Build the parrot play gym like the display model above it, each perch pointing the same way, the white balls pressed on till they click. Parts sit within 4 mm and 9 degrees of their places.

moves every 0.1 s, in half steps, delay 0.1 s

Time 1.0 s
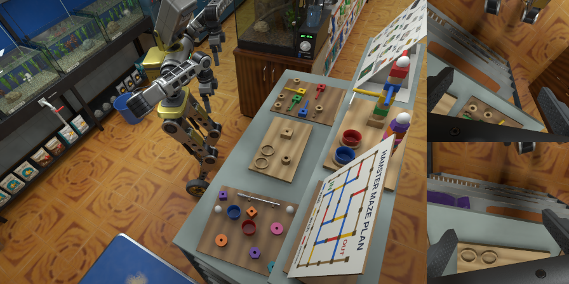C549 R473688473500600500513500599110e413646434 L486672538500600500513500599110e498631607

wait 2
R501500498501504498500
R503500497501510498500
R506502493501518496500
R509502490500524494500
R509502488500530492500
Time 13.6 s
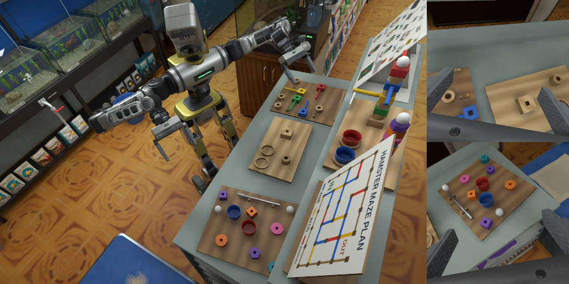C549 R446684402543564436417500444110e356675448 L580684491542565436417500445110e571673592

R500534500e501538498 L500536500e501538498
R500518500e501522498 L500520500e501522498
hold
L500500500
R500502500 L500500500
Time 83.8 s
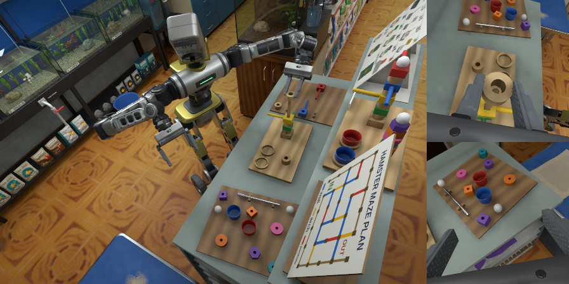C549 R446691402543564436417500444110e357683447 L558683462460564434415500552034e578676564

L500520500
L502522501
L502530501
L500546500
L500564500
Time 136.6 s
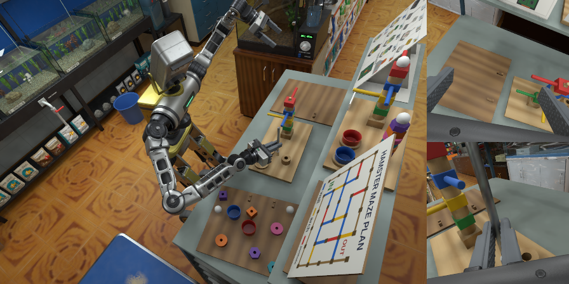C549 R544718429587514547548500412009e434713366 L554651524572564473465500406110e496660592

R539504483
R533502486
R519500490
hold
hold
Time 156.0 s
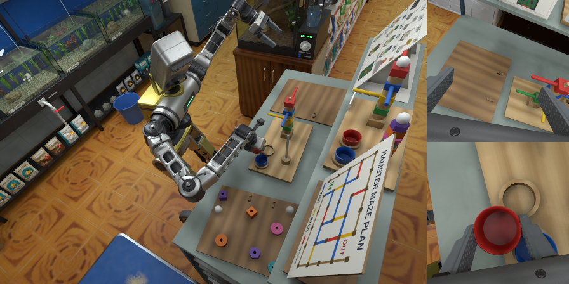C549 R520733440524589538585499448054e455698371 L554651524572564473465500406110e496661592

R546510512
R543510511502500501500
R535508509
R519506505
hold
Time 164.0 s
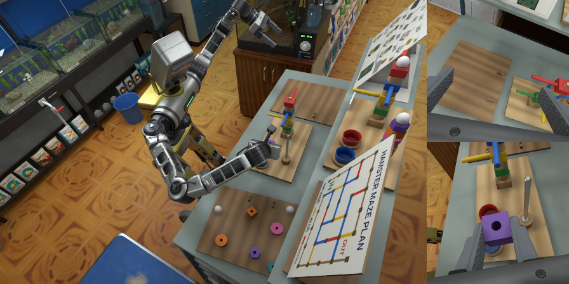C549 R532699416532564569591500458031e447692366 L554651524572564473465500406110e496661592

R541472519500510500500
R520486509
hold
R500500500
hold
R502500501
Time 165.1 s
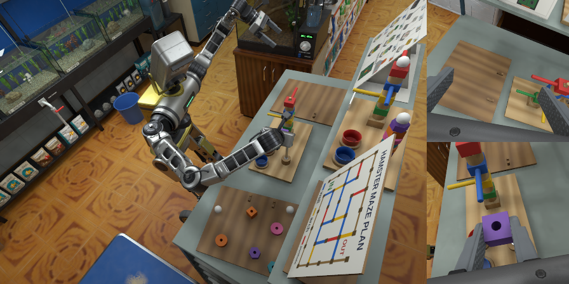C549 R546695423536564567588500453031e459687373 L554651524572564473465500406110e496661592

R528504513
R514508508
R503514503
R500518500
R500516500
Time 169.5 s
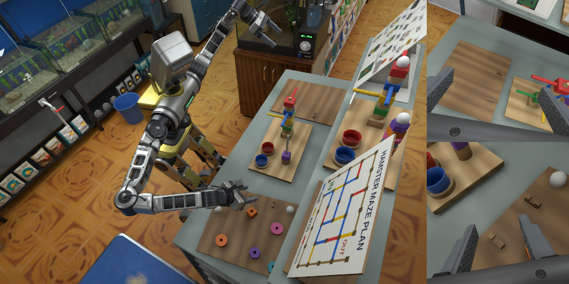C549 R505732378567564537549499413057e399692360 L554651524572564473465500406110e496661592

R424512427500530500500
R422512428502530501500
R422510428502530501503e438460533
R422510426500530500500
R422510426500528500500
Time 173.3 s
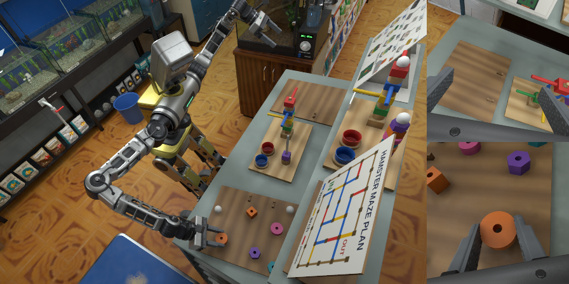C549 R476741341576564499498500400042e375675370 L554651524572564473465500406110e496661592

R562452572500472500500
R567456577500472500500
R568458582500470500500
R566458581500470500500
R566458579501470498500
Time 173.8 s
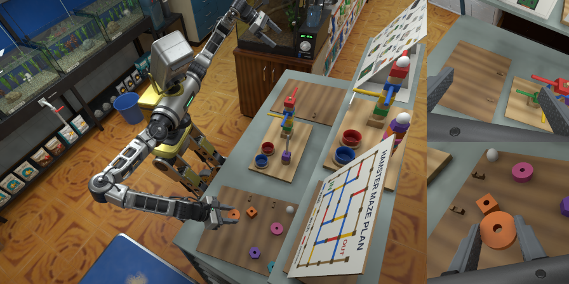C549 R491729359574565517522499402042e382677366 L554651524572564473465500406110e496661592

R566456579501470498500
R566456579500470500500
R566458579500470500500
R566458579502470501500e603544485
R566458579502470501500
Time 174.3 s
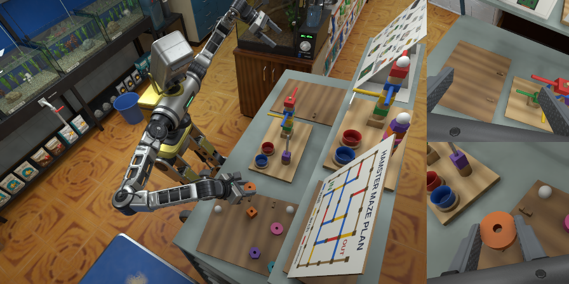C549 R509717381567565537548499412042e401692359 L554651524572564473465500406110e496661592

R564456579501472498500
R564458581501472498500
R564456581500470500500
R564458579500470500500
R563458576501470498500
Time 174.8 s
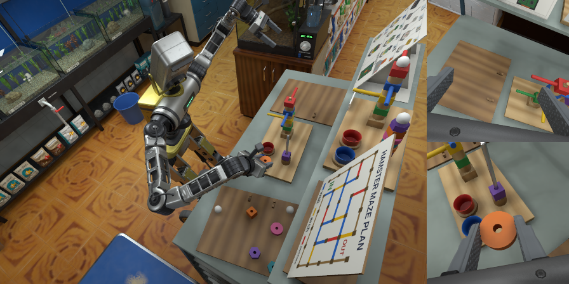C549 R526706402554565554571500429042e431698361 L554651524572564473465500406110e496661592

R559460573501472498500
R546468560500478500500
R533478542500486500500
R517488521
R505496505500498500500
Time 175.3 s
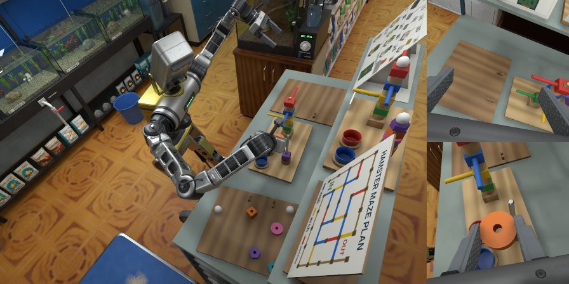C549 R540697419541564565585500447042e455694371 L554651524572564473465500406110e496661592

R500500500
hold
R502500501
R513502505
R524502512
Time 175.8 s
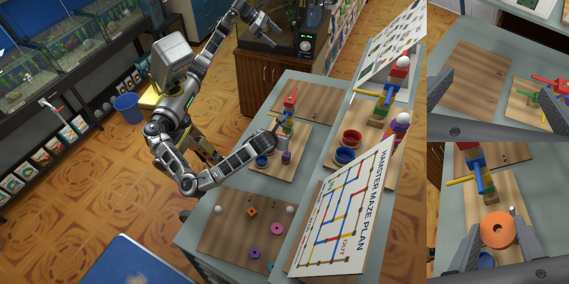C549 R541696420540564565585500448042e456694371 L554651524572564473465500406110e496661592

R533504517
R536502520
R533502517
R526502513499500498500
R515510506
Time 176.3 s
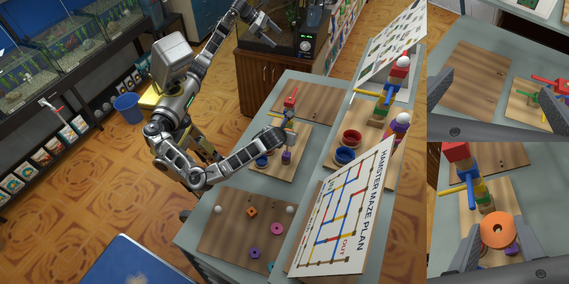C549 R549697425540565565585500448042e463692377 L554651524572564473465500406110e496661592

R506516502500500500500
R501520498
R498524499
R500538500
R500554500
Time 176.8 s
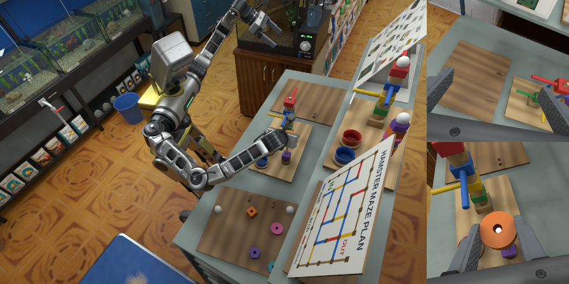C549 R550702425540565565585500448042e463694377 L554651524572564473465500406110e496661592

R500566500
R500574500
R500578500
R500574500
R498562499
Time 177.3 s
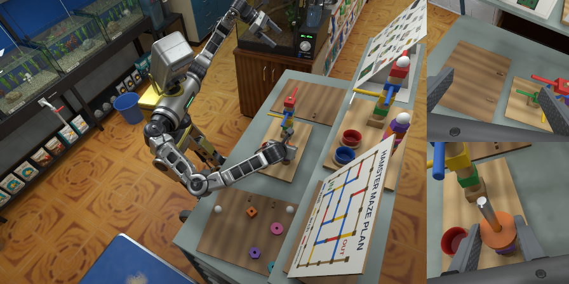C549 R551721425540565565585500448042e461703377 L554651524572564473465500406110e496661592

R498548499
R500526500
hold
hold
R500500500500500500520
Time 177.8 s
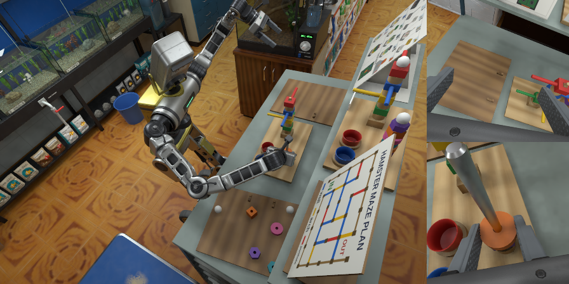C549 R551729425540565565585500448042e459708377 L554651524572564473465500406110e496661592

hold
hold
hold
R499498498
R489484485
R481470468
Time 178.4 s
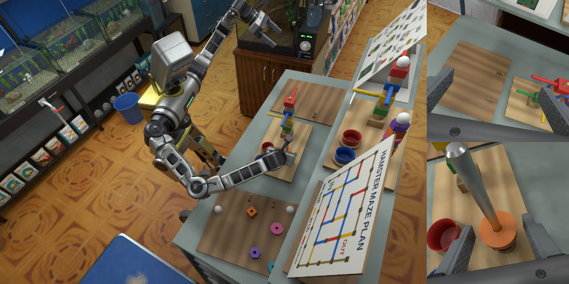C549 R550729425540565565585500448062e459708377 L554651524572564473465500406110e496661592

R472464447500506500500
R467470429500514500500
R466486417500522500500
R467506411500530500500
R468514407500536500500
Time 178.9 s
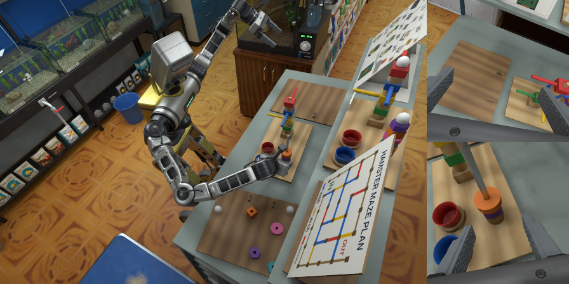C549 R542722408548565559578499438062e448705369 L554651524572564473465500406110e496661592

R469514405500536500497
R469514405500534500500
R469514405500536500500
R469514405500536500500
R467514405500536500500
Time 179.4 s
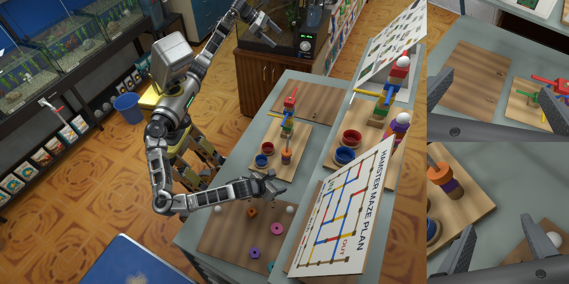C549 R534726382565564540553499415059e429704362 L554651524572564473465500406110e496661592

R467514405500536500500
R467514405500534500497
R465514404500534500500
R465514404500536500496
R465514404500536500500
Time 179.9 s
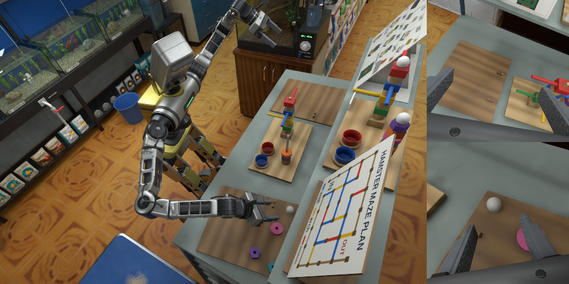C549 R525730356575564517523500403055e414701359 L554651524572564473465500406110e496661592

R465514402500536500500
R463516404500536500500
R463516404500536500500
R463514404500536500500
R466512408500534500497e487488501
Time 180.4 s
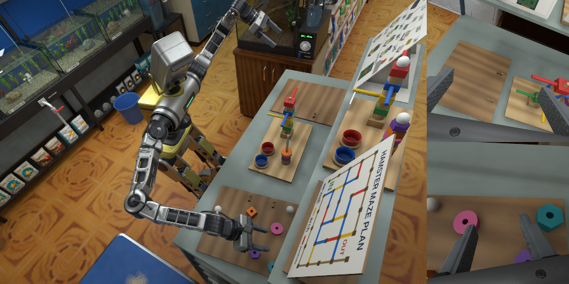C549 R515734330576564492489500401055e406698359 L554651524572564473465500406110e496661592

R472510426500528500500
R480506449500520500500
R488506474
hold
hold
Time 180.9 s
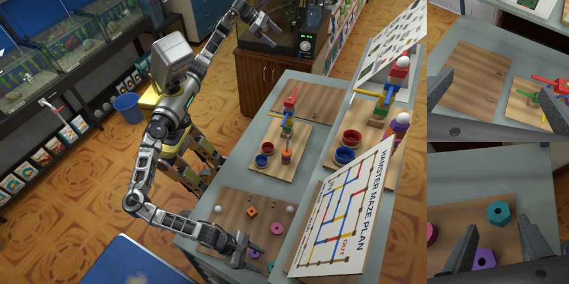C549 R509736315574564478471501404052e404696359 L554651524572564473465500406110e496661592

hold
R513510497499502502500
R527522492
R535530491498502499500
R536530489498502499500
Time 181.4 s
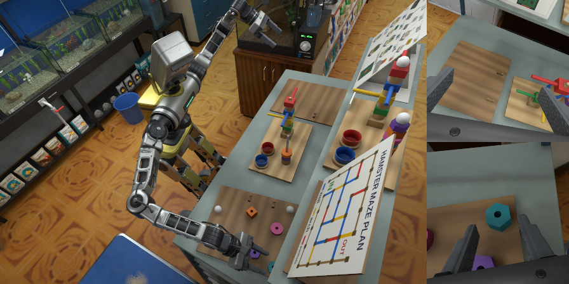C549 R513739315573565477470500404052e408698359 L554651524572564473465500406110e496661592

R532526490
R525520492500502500500
R514512495
hold
hold
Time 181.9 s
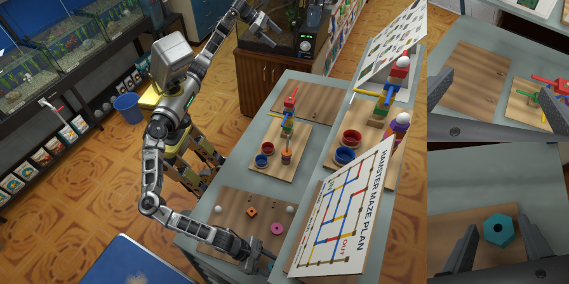C549 R520744313573564476469500405052e416703360 L554651524572564473465500406110e496661592

R500500500500500500460
R500500500500500500460
R500500500500500500460
R500500500500500500490
R500500500500500500490
R500500500500500500490
hold
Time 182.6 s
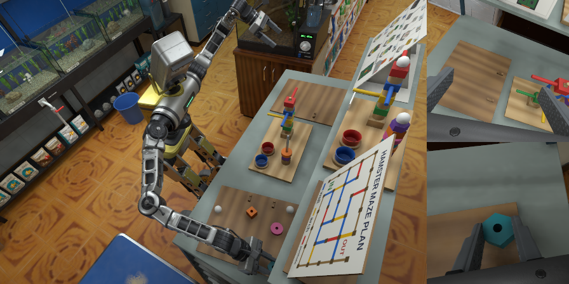C549 R520744312573564476469500405035e416703360 L554651524572564473465500406110e496661592

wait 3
R501476504
R503452511500498500500
R510442540500490500500
R521448572500482500500
R526452590500478500500
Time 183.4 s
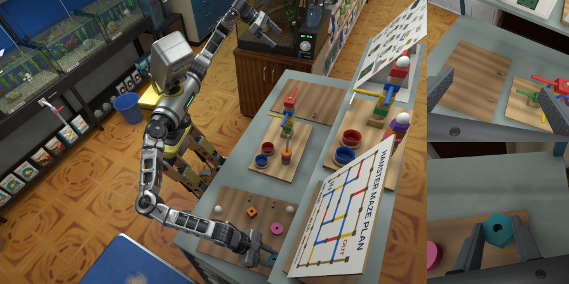C549 R521735319574564480474499404035e415701359 L554651524572564473465500406110e496661592

R528456598500476500500
R527458602500474500500
R529458603500474500500
R528458600502476501500
R528456600502476501500
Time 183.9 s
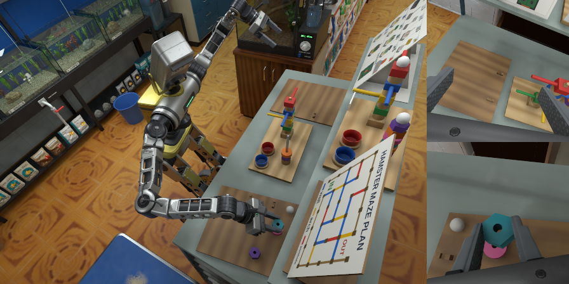C549 R528723345576564496496499400035e415699359 L554651524572564473465500406110e496661592

R527458602500474500500
R527458602500474500500
R528458600500474500500e538494504
R528458600500476500500e546492506
R528458600500476500500e549494509
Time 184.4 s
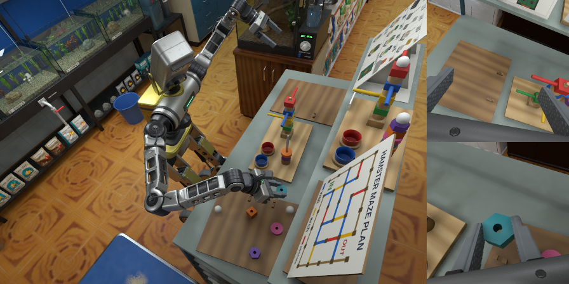C549 R536712372575564514519499402035e424698360 L554651524572564473465500406110e496661592

R525458602502474501500e557494513
R526458600502474501500e560492516
R526458600500476500500e563490519
R526458600500476500500e563484520
R523460595500476500500e562484524
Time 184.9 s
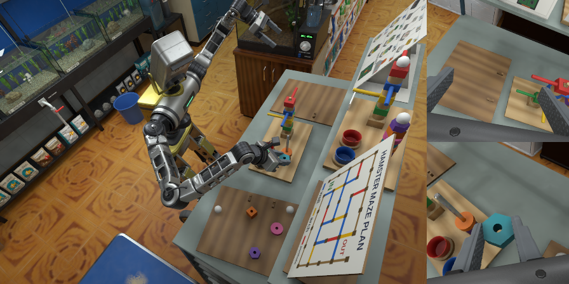C549 R543700399570565531541500409035e440696363 L554651524572564473465500406110e496661592

R518468575500480500500
R513478553501488498500
R508488527501494498500
hold
hold
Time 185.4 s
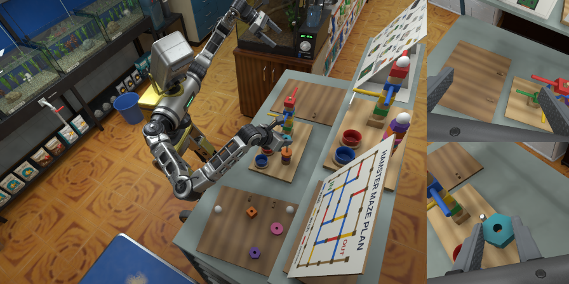C549 R546694414566564539552499415035e451693368 L554651524572564473465500406110e496661592

hold
hold
R505502514
R511502528
R517502538501500502500
R517502538
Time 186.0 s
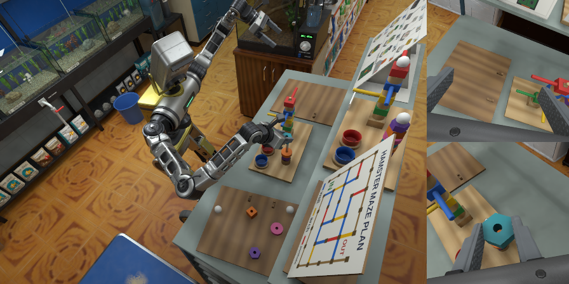C549 R548694418565564540552499415035e453693369 L554651524572564473465500406110e496661592

R514502533
R512500526
R507506514
R501514504500498500500
R498518499
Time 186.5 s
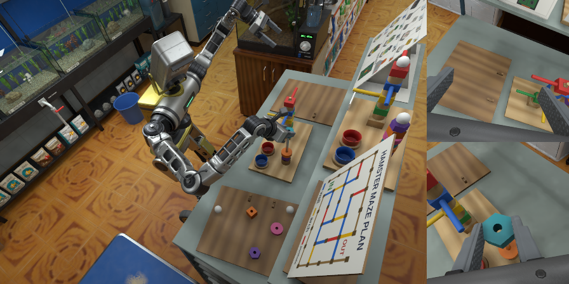C549 R551696425565565540552500415035e458692373 L554651524572564473465500406110e496661592

R500520500
R500532500
R500544500
R500556500
R500566500
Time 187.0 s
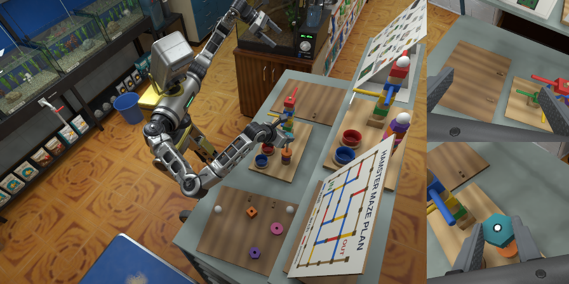C549 R551704425565565541553500415035e457696372 L554651524572564473465500406110e496661592

R500570500
R500568500
R500556500
R500542500
R500522500
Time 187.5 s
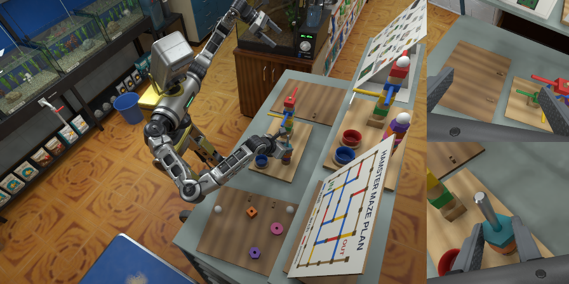C549 R551721425565565541553500415035e453705372 L554651524572564473465500406110e496661592

hold
hold
R500500500500500500517
hold
hold
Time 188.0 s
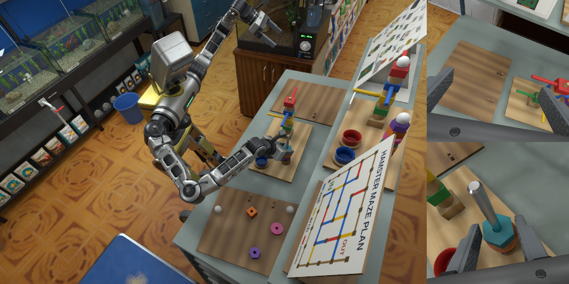C549 R551723425565565541553500415052e453706372 L554651524572564473465500406110e496661592

hold
R496498499
R484484492
R468470479
R458466462500504500500
R454476445500508500500
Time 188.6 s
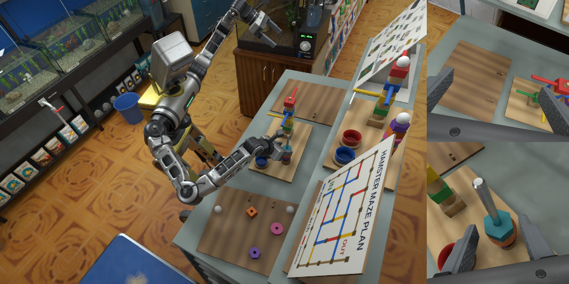C549 R547720423565565541553500415052e450705370 L554651524572564473465500406110e496661592

R457498427500514500500
R463520412500520500503
R467530405500522500500
R467532403500522500500
R467532403500524500500
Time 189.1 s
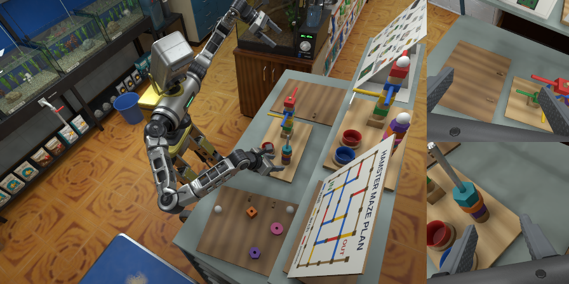C549 R537720403570565531540500408055e432703362 L554651524572564473465500406110e496661592

R465532404500524500503e437482488
R465532404500522500500
R465532402500522500500
R465532402500524500500
R465530404500524500503
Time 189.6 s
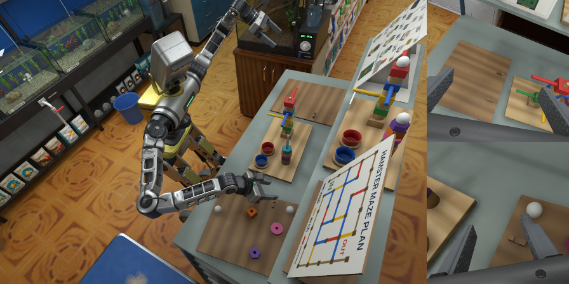C549 R527729376575564515520500402058e415700359 L554651524572564473465500406110e496661592

R467530405500522500500
R468530409500522500500
R474524427499518502500
R482516450499512502500
R490508475
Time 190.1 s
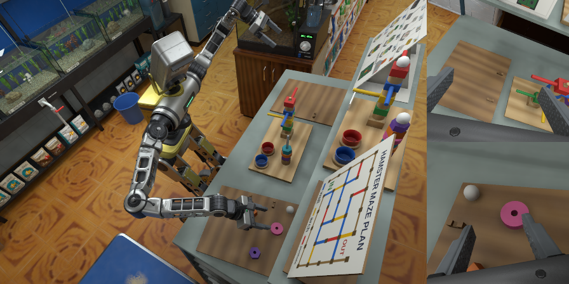C549 R519737352576564500500501400061e405697359 L554651524572564473465500406110e496661592

hold
R500500500
hold
R504502501
R515512500
R528522497
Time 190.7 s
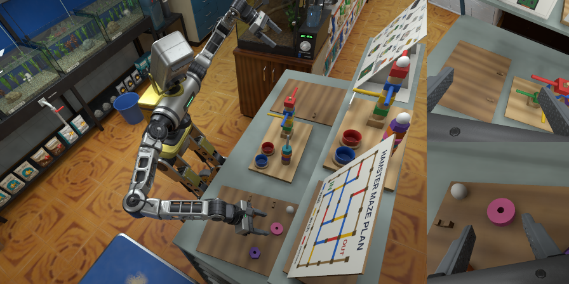C549 R518738349576565498498500400061e405697359 L554651524572564473465500406110e496661592

R536530495499500498500
R539532494
R533528494
R526522494
R515512498
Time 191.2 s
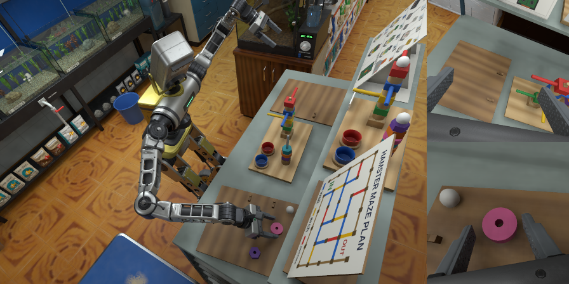C549 R527745348577564498498500400061e413703360 L554651524572564473465500406110e496661592

R506504500
hold
R500500500500502500460
R500500500500502500460
R500500500500500500460
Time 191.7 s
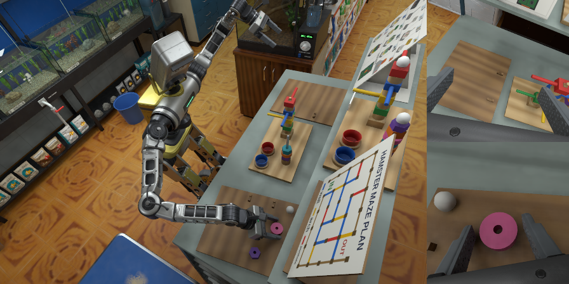C549 R529747348577564498497500400061e415705360 L554651524572564473465500406110e496661592

R498500499500500500490
R500500500500500500490
R500500500500500500490
hold
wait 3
R499476502
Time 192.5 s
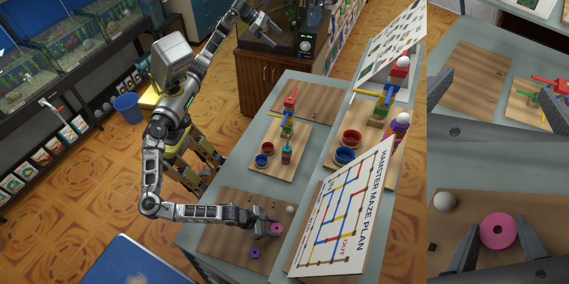C549 R529747347577564498497500400045e415705360 L554651524572564473465500406110e496661592

R502454509500498500500
R508440531500492500500
R516438558500486500500
R520440575500482500500
R522444582500482500500
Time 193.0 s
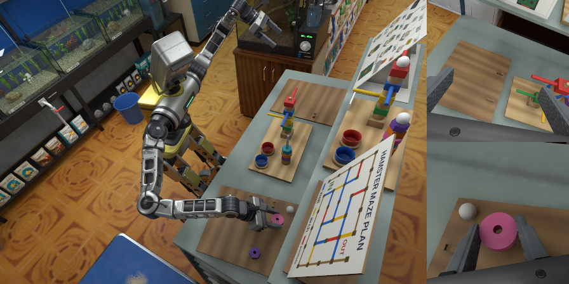C549 R530735354577564502502500400045e416702360 L554651524572564473465500406110e496661592

R523444587500482500500
R523444587500480500500e535488501
R523444587500480500500
R523446587500480500500
R523446587500480500500
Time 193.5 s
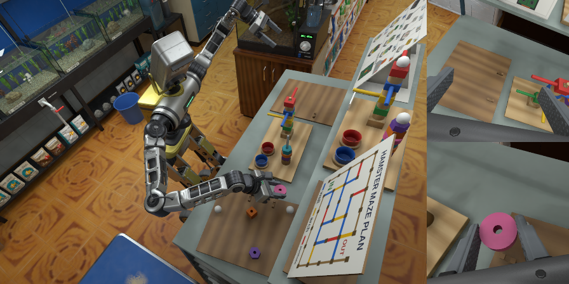C549 R536720377575564515520499402045e425700360 L554651524572564473465500406110e496661592

R521444586500480500500
R521444586500480500500
R522446584500480500500
R522448582502482501500
R521450580502482501500
